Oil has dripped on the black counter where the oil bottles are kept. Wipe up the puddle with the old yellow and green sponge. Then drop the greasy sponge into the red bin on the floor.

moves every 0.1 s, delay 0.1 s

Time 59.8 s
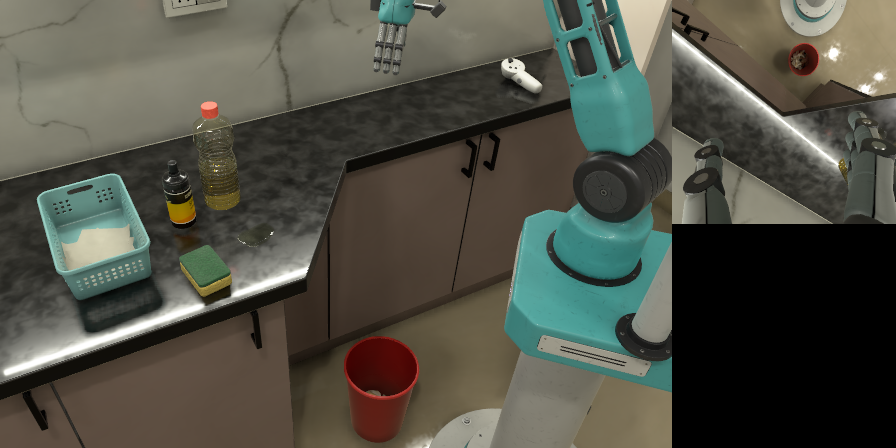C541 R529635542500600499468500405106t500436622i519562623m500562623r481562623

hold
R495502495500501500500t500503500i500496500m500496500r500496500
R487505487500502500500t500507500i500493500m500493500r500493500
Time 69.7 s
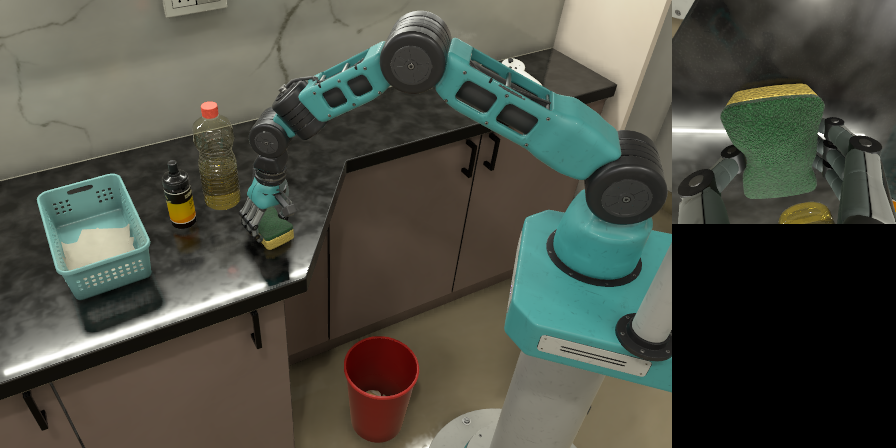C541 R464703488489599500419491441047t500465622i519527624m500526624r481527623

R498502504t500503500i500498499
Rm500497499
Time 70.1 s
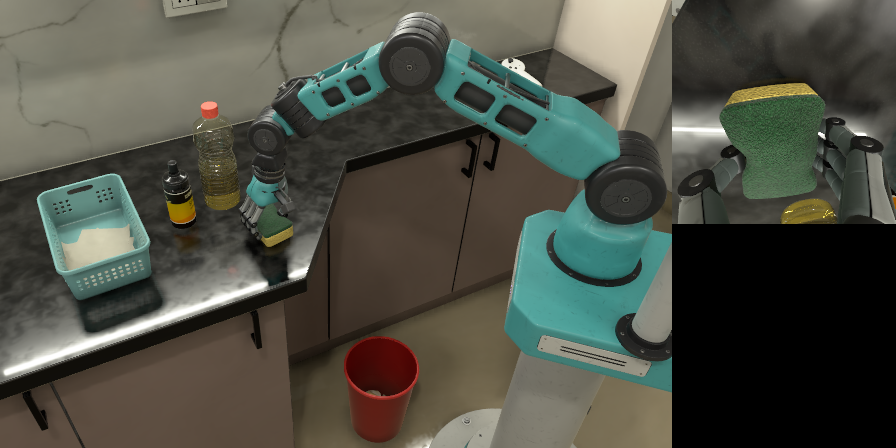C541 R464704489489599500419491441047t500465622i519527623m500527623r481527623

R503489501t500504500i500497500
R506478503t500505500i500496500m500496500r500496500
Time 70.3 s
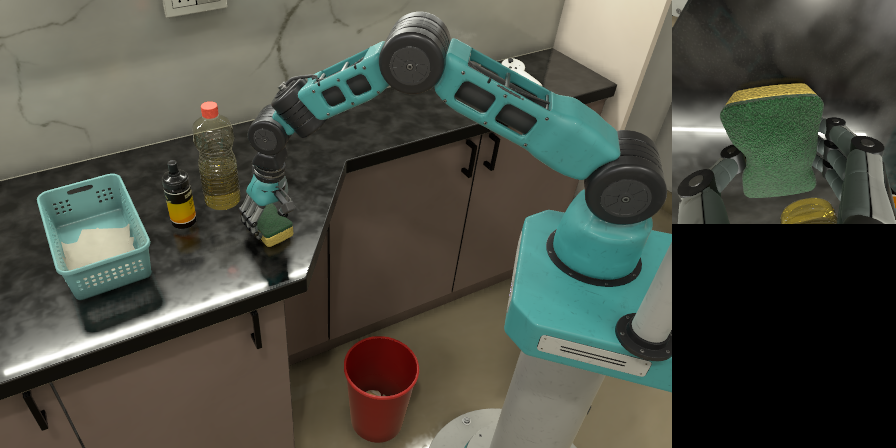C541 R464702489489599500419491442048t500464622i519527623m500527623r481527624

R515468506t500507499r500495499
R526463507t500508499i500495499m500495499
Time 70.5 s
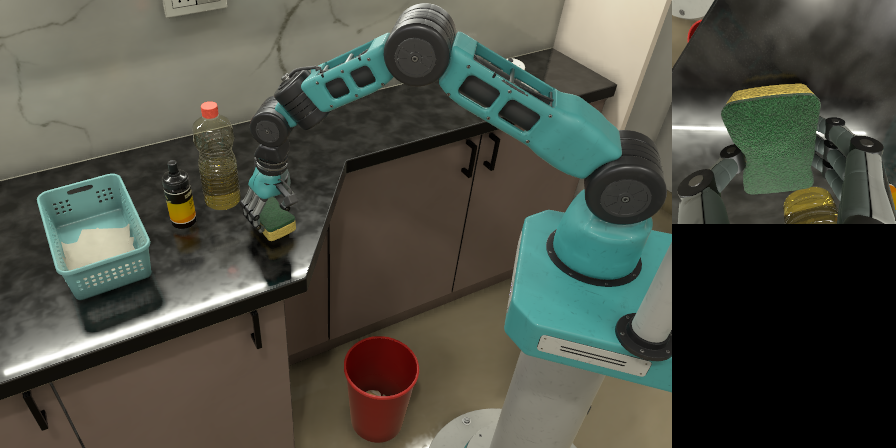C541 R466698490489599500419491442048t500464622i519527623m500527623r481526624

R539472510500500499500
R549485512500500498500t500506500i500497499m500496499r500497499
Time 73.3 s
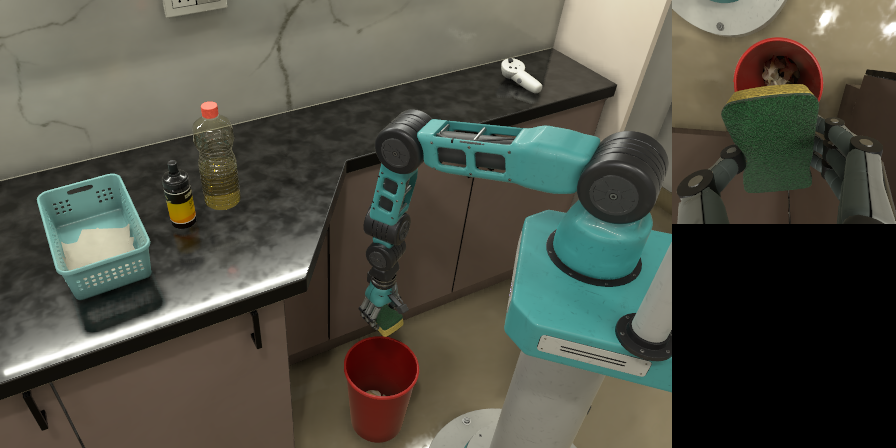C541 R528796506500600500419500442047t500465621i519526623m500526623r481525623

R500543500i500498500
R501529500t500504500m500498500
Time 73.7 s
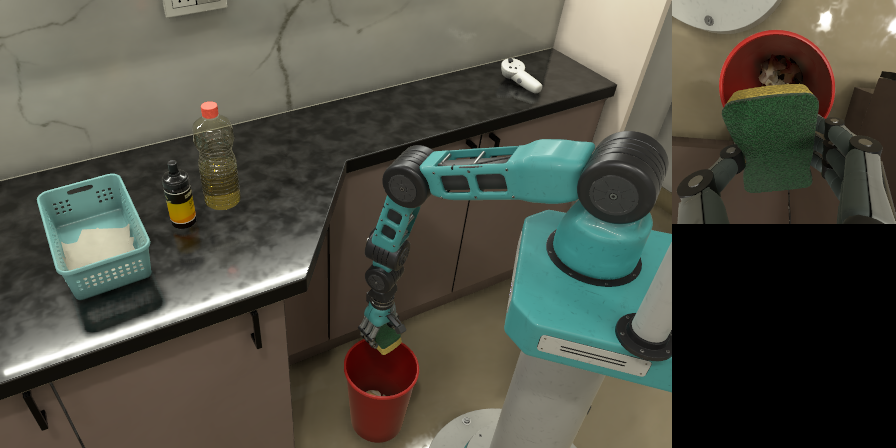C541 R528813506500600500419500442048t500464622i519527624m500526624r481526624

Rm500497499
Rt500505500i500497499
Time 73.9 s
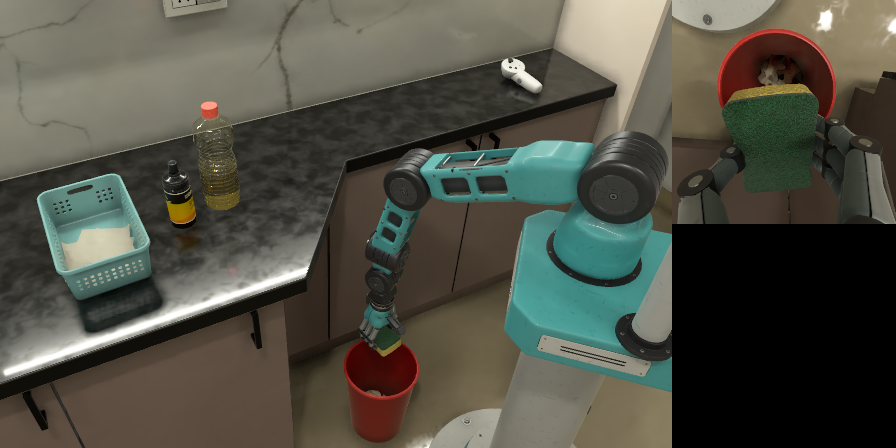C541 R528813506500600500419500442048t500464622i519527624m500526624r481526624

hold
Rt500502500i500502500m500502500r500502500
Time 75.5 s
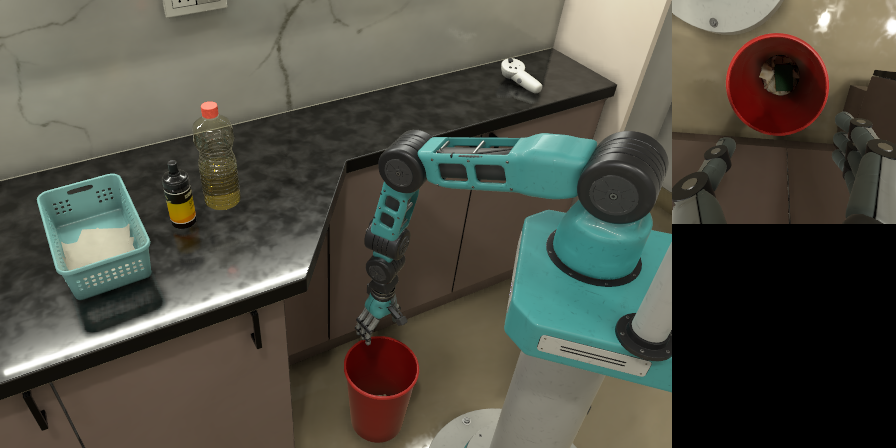C541 R528801506500600500419500442092t500446622i519553623m500553623r481553623

R500451500500500500500m500508500r500508500
R499460500t500495500i500504500
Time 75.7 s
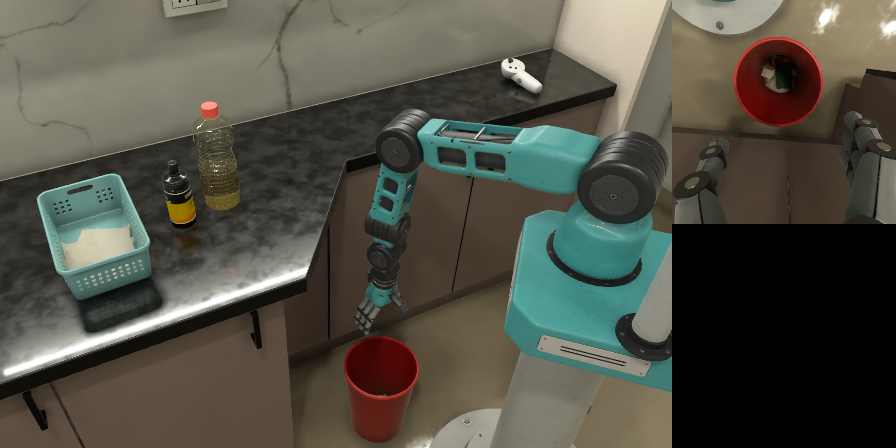C541 R528791506500600500419500442106t500440622i519560623m500561623r481559623

R500473500t500497500
R500485500
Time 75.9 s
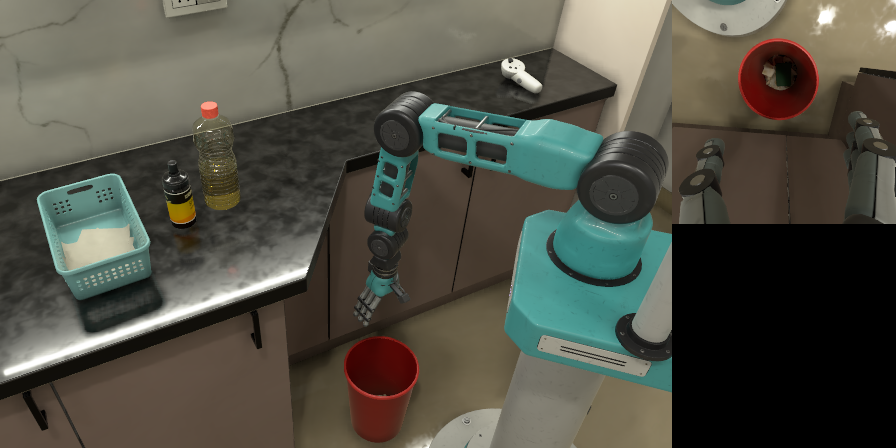C541 R528783506499600500419500442106t500437622i519562623m500563623r481563623

R500495500
hold
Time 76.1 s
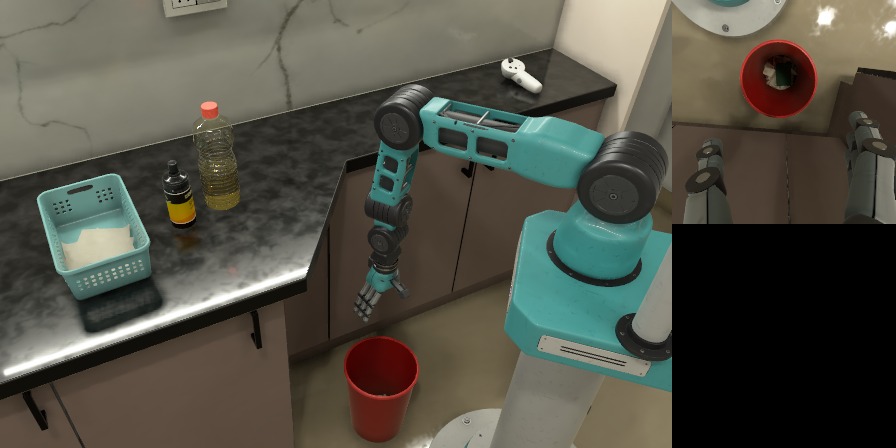C541 R528780506499600500419500442106t500435622i519563623m500563623r481563623

hold
hold
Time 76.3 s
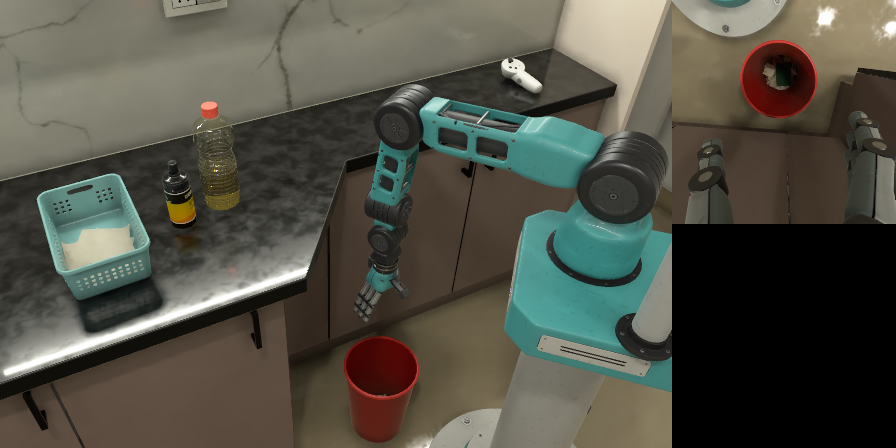C541 R528781506500600500419500442106t500435622i519563623m500563623r481563623

hold
hold
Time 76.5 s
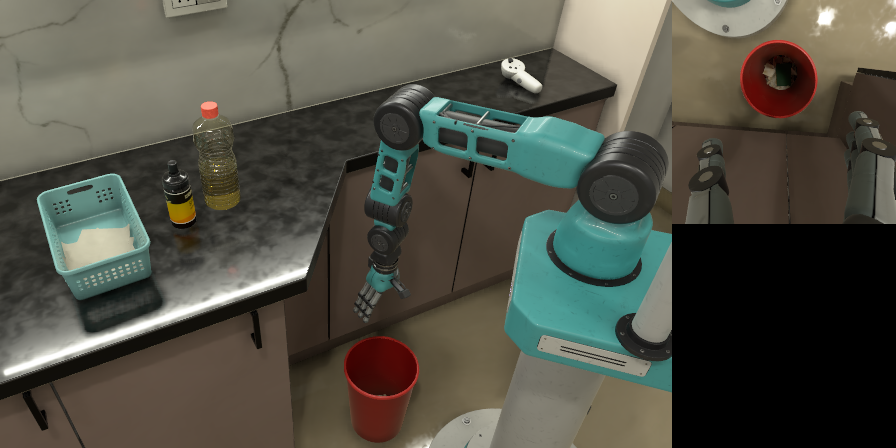C541 R528781506500600500419500442106t500435622i519563623m500563623r481563623

hold
hold
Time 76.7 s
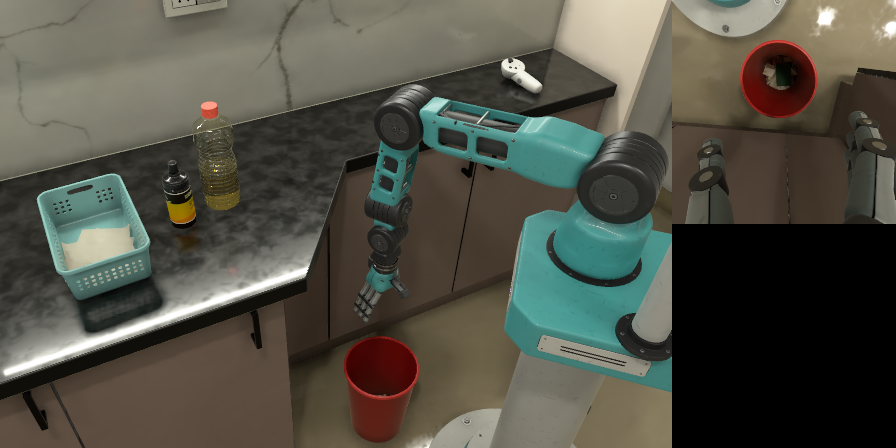C541 R528781506500600500419500442106t500436622i519563623m500563623r481563623

hold
hold
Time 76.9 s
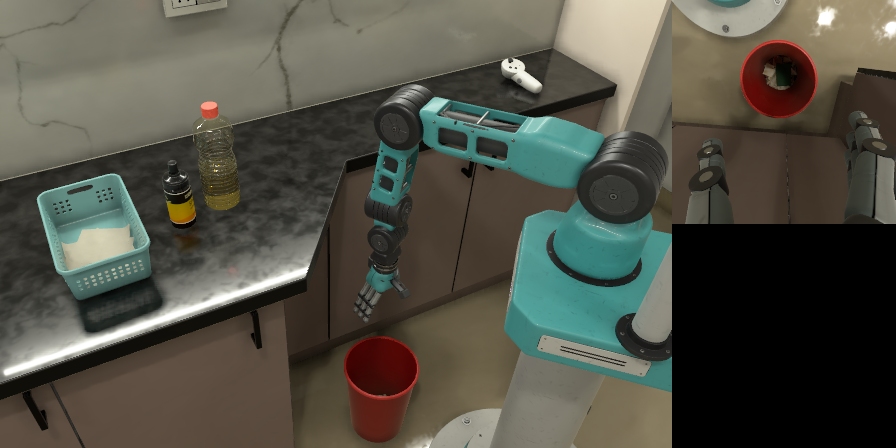C541 R528781506500600500419500442106t500436622i519563623m500563623r481563623

hold
hold
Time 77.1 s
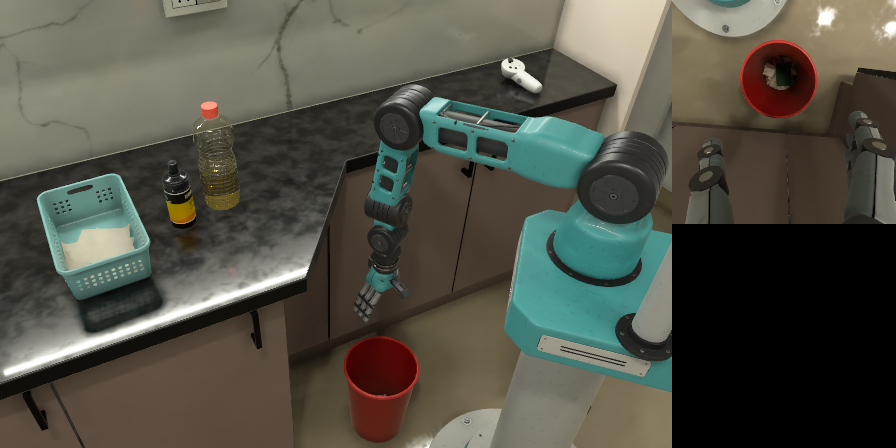C541 R528781506500600500419500442106t500436622i519563623m500563623r481563623

hold
hold
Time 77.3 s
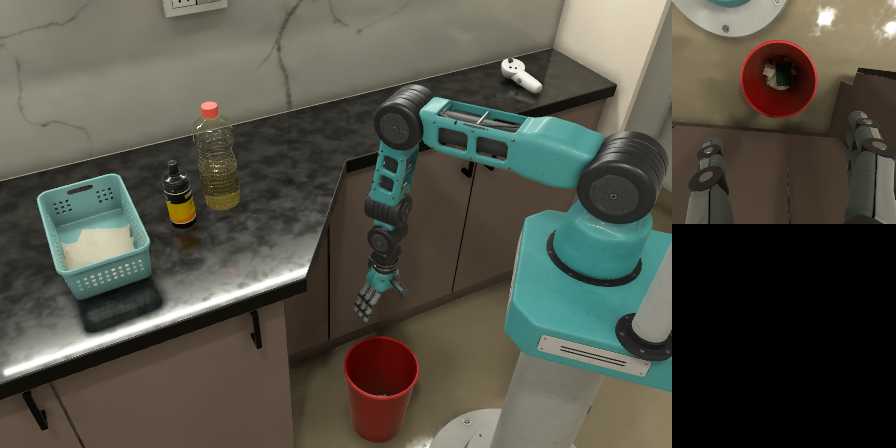C541 R528781506500600500419500442106t500436622i519563623m500563623r481563623

hold
hold
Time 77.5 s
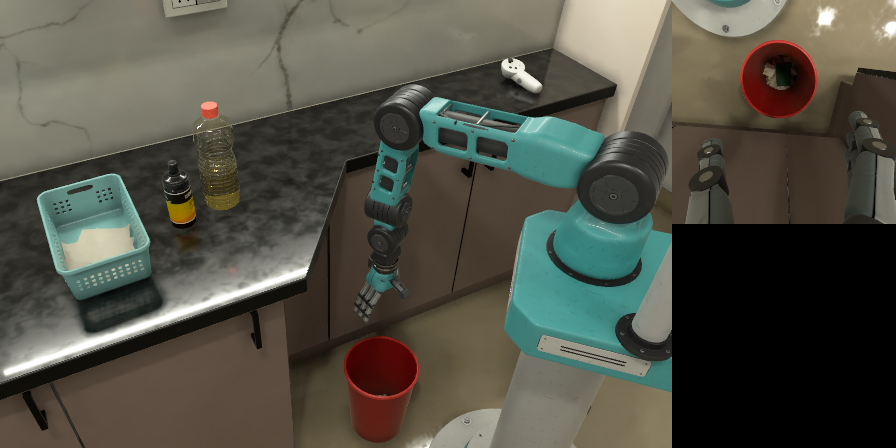C541 R528781506500600500419500442106t500436622i519563623m500563623r481563623

done
